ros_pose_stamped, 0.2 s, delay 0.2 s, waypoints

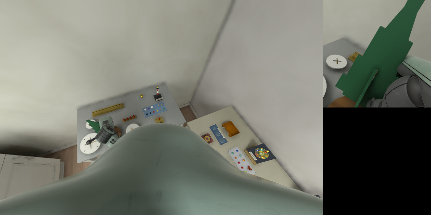R 359 392 959, 2 16 -99, 92 39 9, 0, tips 25 49 148, 31 67 150, 8 66 149, -13 51 67. Base. Camera 96 -2 1728, 49 0 -87, -1 -100 0
pose: {position: {x: 0.3588, y: 0.3920, z: 0.9587}, orientation: {x: -0.547, y: -0.833, z: -0.075, w: 0.035}}
gripper: {position: 0.0000}
thumb: {thumb_x: 0.0245, thumb_y: 0.0489, thumb_z: 0.1483}
index: {index_x: 0.0313, index_y: 0.0666, index_z: 0.1500}
middle: {middle_x: 0.0083, middle_y: 0.0661, middle_z: 0.1490}
ring: {ring_x: -0.0135, ring_y: 0.0513, ring_z: 0.0669}
base: {forward: 0.0000, left: 0.0000, turn_left: 0.000}

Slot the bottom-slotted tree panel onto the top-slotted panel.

pose: {position: {x: 0.3588, y: 0.3909, z: 0.9487}, orientation: {x: -0.551, y: -0.831, z: -0.068, w: 0.030}}
thumb: {thumb_x: 0.0234, thumb_y: 0.0772, thumb_z: 0.1356}
index: {index_x: 0.0273, index_y: 0.0488, index_z: 0.1421}
middle: {middle_x: 0.0068, middle_y: 0.0551, middle_z: 0.1441}
ring: {ring_x: -0.0135, ring_y: 0.0514, ring_z: 0.0668}
base: {forward: 0.0000, left: 0.0000, turn_left: 0.001}
